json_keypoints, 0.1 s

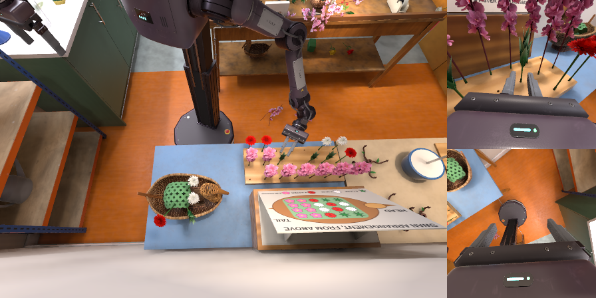R 401 -191 537, 0 -1 -100, 0 -100 1, 110. L 231 609 65, 94 -12 -31, -14 -99 -3, 24. Base. Camera 659 493 960, -34 -16 -92, -39 92 -2
{"right": {"points": [401.0, -189.8, 656.6, 401.2, -125.6, 536.2, 401.1, -255.6, 537.0]}, "left": {"points": [118.1, 623.5, 101.8, 228.2, 586.5, 64.2, 234.4, 630.5, 65.4]}, "base": [0.0, 0.0, 0.000]}

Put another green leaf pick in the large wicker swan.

{"right": {"points": [401.1, -189.8, 656.6, 401.4, -125.5, 536.2, 401.2, -255.5, 536.9]}, "left": {"points": [119.0, 621.7, 100.6, 229.1, 584.7, 63.0, 235.3, 628.7, 64.2]}, "base": [0.1, 0.0, 0.000]}
